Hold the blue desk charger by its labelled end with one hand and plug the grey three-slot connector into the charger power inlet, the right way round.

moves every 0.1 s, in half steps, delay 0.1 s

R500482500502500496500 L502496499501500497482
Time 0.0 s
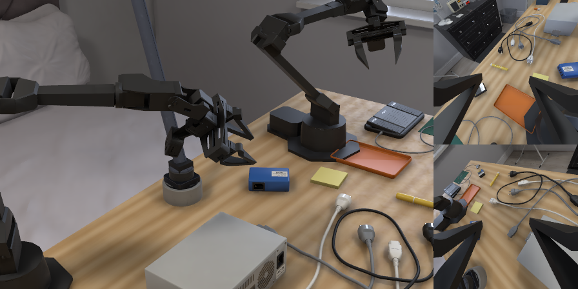C527 R512643521569569522503527404066 L601634614501561421405526519066

R494482502504502499500 L493506493506502488500
R482482503508506509500 L481522484515504473500
R465494502512512521500 L463542475525514456500
R451506502514518534500 L448558468531528442500
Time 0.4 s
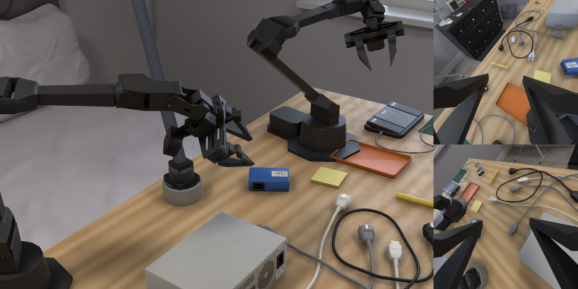C527 R509645521564573522498530405066 L598637613506566425409535523048

R439514503515524543500 L438568463530548441500
R430520500514528551500 L430570458525570444500
R423522497510530556500 L424570457520586455500
R421522494507532559500 L422568457515596465500
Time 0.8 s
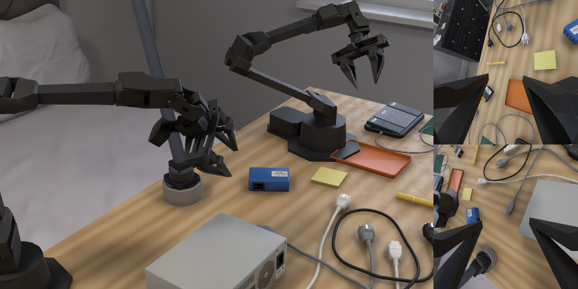C527 R498651521543588520473534410066 L587648606504574433438555557048

R419524495503532561500 L419566461513602474500
R419524495500534560500 L418564466511604478500
R417526496495534559500 L417564472512606479500
R418528494490532560500 L412564475512608479500
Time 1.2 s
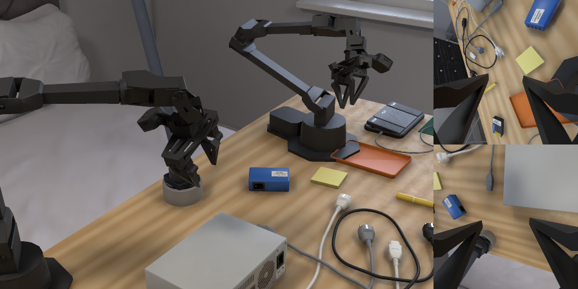C527 R484657519513598516445520419066 L573659601478580444489555583048

R422528493488528557500 L409564478511610478500
R431526492486522551500 L404564481509614474500
R447524493488516540500 L399564484505614472500
R461522496490510531500 L396564487501616470500
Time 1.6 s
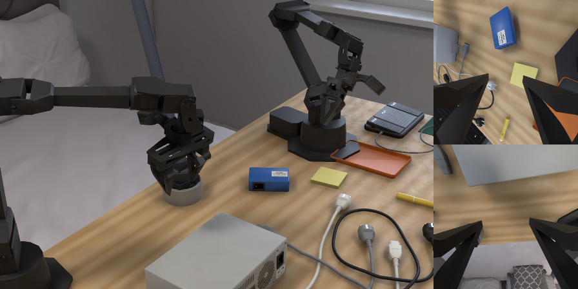C527 R472663518484598509431496428066 L558669598461587469549548573048

R472518498495506521500 L392568492496616469500
L387572498493616468500
L392570502490606471500
L405564503489590476500
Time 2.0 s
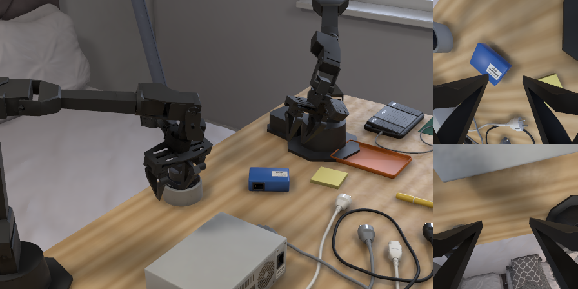C527 R469666518476597507430488430066 L540682599464593494590536525048

L425556503492570481500
L447548505495552486500
L465532502498532489500
L481516496
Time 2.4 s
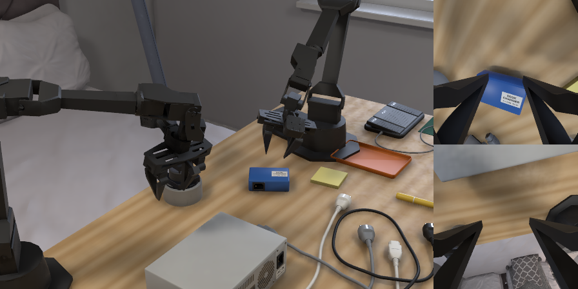C527 R469666518476597507430488430066 L531691602473596504596527492048

hold
R498498501500500500500 L493496490496502501500
L493492490
L493502493498502501500
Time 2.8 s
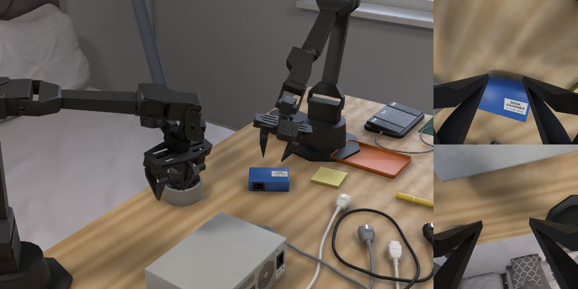C527 R469666518476597507430488430066 L530692602475597504596526490048

L493516497501504502500
L493528497504506502500
L493538497505508504500
L495540496504506502500
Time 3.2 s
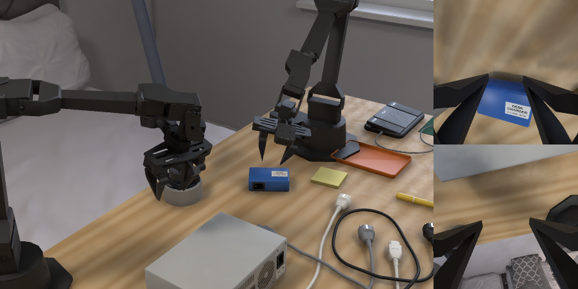C527 R469666518476597507430488430066 L529696602474596507596526486048

L497536495
L498524497501500502500
L499514498
hold
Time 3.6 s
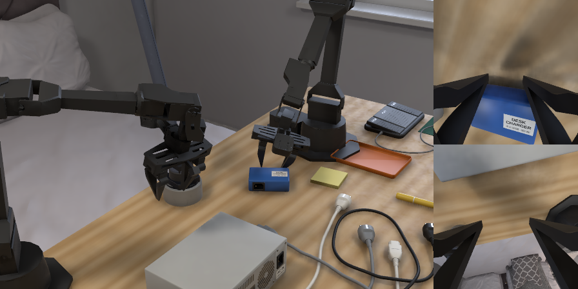C527 R469666518476597507430488430066 L529701601474596508595527485048

hold
L501500494498500501500
L501490480496496505500
L501482463496492508500
L499480452492492506500
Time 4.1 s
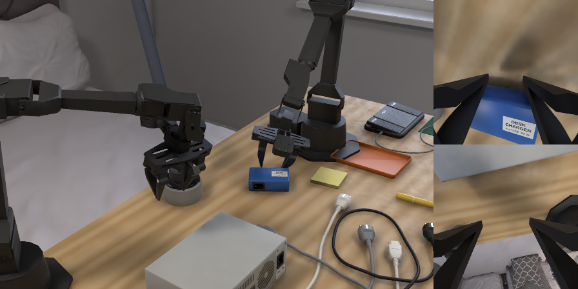C527 R469666518475597507430488430066 L529701601473596509595528487048

L495482447488494501500
L491486448485498496500
L489488442484498491500
L487490431481498486500
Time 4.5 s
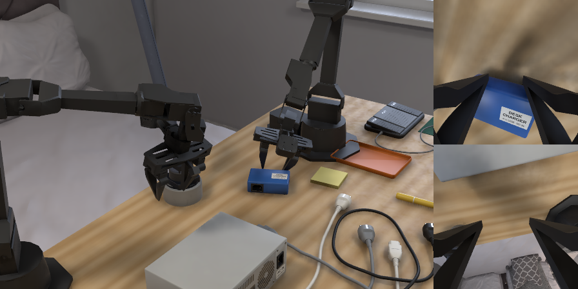C527 R469666518475597507430488430066 L529699595473596504596527488048

L488490419478500482500
L489490410474508479500
L492490404472516480500
L496488406473524485500
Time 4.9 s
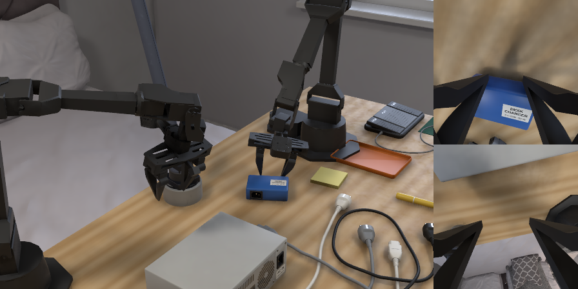C527 R469666518475597507430488430066 L528699585484599495598515485048

L496486417475526488500
L497486432480524492500
L496488442482518495500
L495488457486512497500
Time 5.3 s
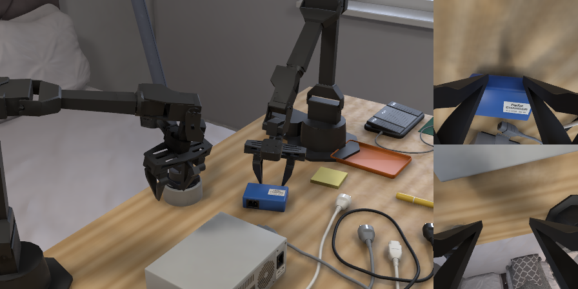C527 R469666518475597507430488430066 L528699574490599486595505470048

hold
hold
R498496501500500500500
hold
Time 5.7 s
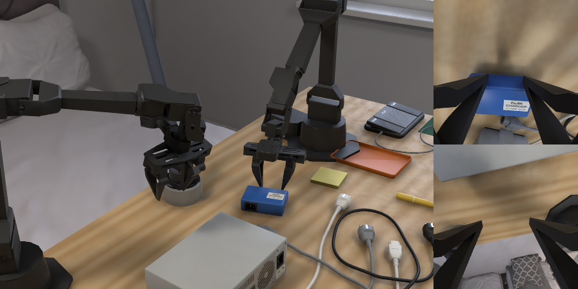C527 R469666518475597507430487430066 L528699572491598484594503466048

L496486488497500502496
L498470501
L499450516
L490428517498486508500
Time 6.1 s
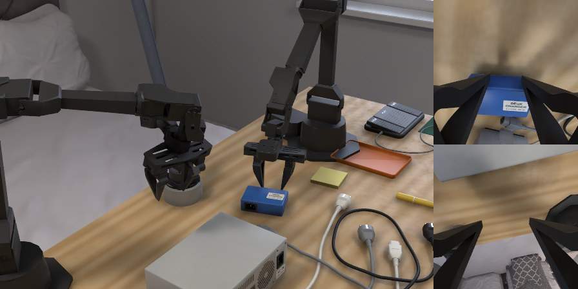C527 R469666518475597507430487430066 L528697573491598484594503466044

L476422511504470512500
L459438497510444518500
L444456483515424521500
L434472478520412522500
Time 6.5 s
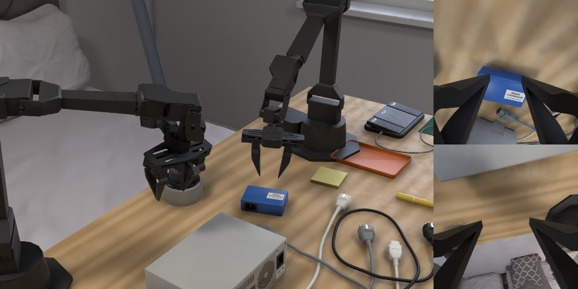C527 R469666518475597507430487430066 L524689575488599487599511494044

L431484477526406523500
L431486477528406522500
L431488477528406520500
L432490479530406516500
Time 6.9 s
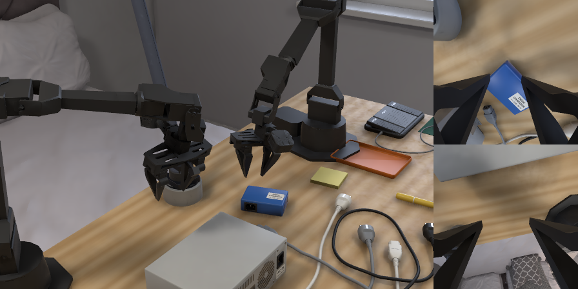C527 R469666518475597507430487430066 L514688572482598496585517551044

L432492479532408514500
L437496483530418511500
L444502483526432509500
L457510486521450505500
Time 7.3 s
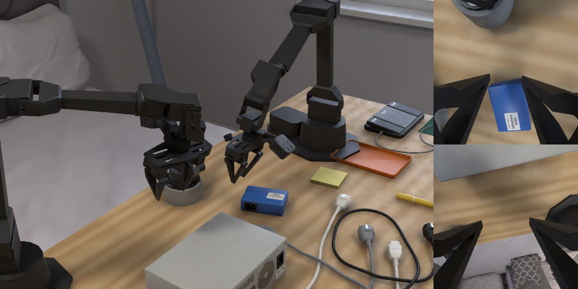C527 R469666518475597507430487430066 L505689570478597504548508588044

L466514489517466503500
L477508491510480500500
hold
hold
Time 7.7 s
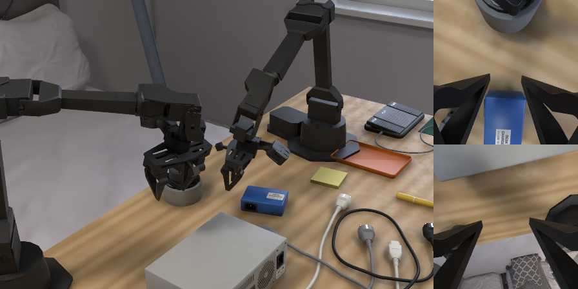C527 R469666518475597507430487430066 L502693569478597509533499594044

hold
L500502493499498503500
L509516492502498503500
L518528490503496505500
L523536491505496504500
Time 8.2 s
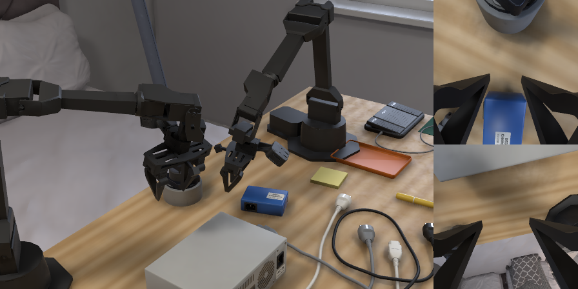C527 R469666518475597507430487430066 L502694569477597509533499594044

L517536493
L509530496
L502518499
hold
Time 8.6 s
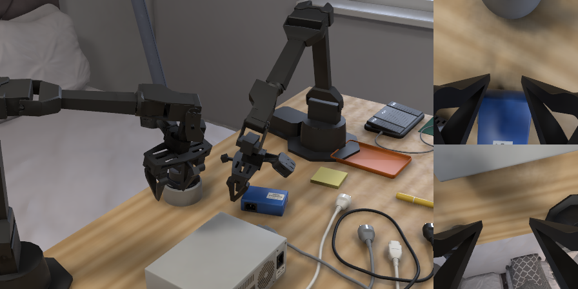C527 R469666518475597507430487430066 L505700568476596511532497595044

hold
hold
L513484491495500503500
L526474485491502504500
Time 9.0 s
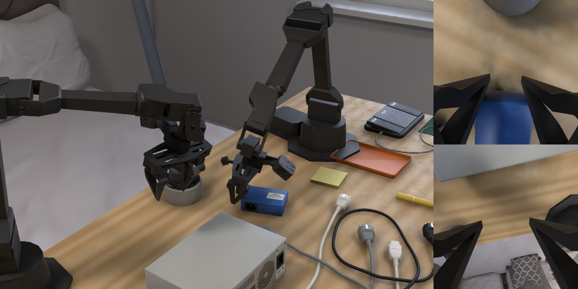C527 R469666518475597507430487430066 L505701568476596511533497594044

L534466479486502497500
L538462474484500487500
L545472481484510480500
L554480490485522474500
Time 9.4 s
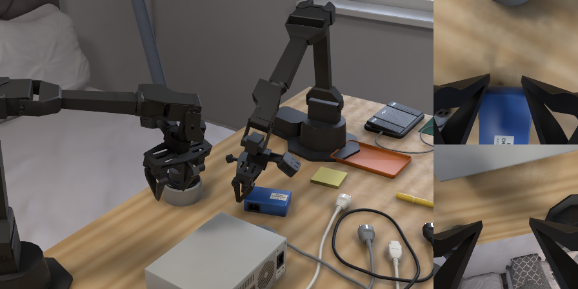C527 R469666518475597507430487430066 L510699567482598507535499594044

L570482486478538469500
L584482481473550465500
L586482477472550466500
L578480475472546470500
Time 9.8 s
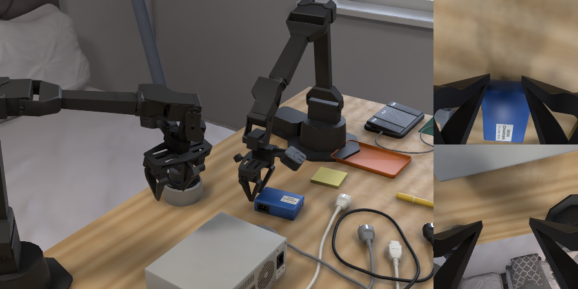C527 R469666518475597507430487430066 L521699566500600499557501582044

L563482476474538477500
L549484476478530482500
L531484481483518490500
hold
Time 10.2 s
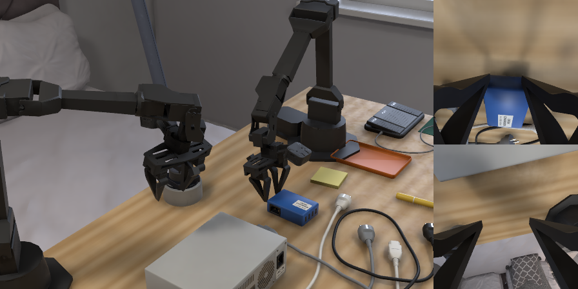C527 R469666518475597507430487430066 L529699563511599488570501571044

L512482489
L508482490
hold
hold
R526486509500500493480 L491458497493500505511
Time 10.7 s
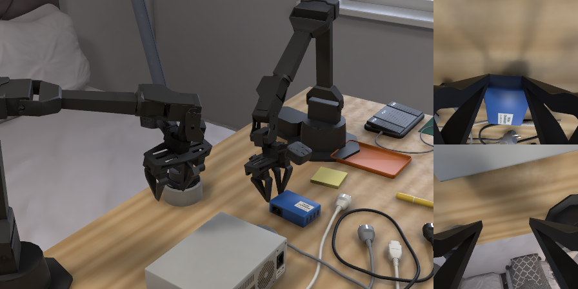C527 R469666518475597507430487430066 L529699563512598487572501570044

R552480515501500487500 L481434504495498506500
R588480525503500483500 L485418503499500513500
R613488529505500482500 L496418498505502521500
R632504533503500483500 L523438487513506533500
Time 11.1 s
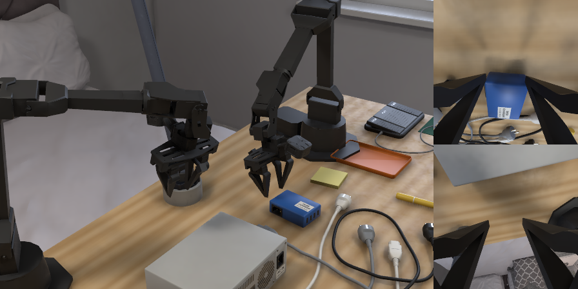C527 R477665520479598508429491430046 L528693565510599488572501569055

R643518535503500483500 L543460475515504543500
R647532537503500483500 L553474464512504553500
R644542539504500485500 L554476458505502560500
R635556538504500485500 L553474454494502562500
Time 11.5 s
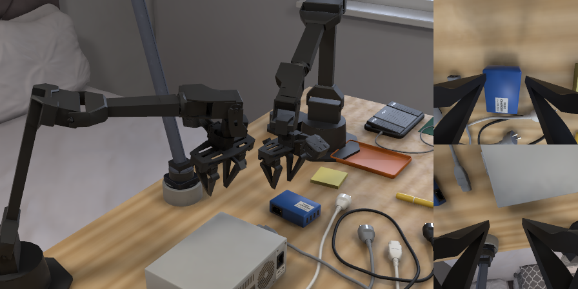C527 R499670525486599509429497430046 L535689562488599500575509565055

R623568537 L553476454486500561500
R596570531 L551482458482496551500
R571568526 L543492463482494544500
R546556517502500499500 L532504473488494532500
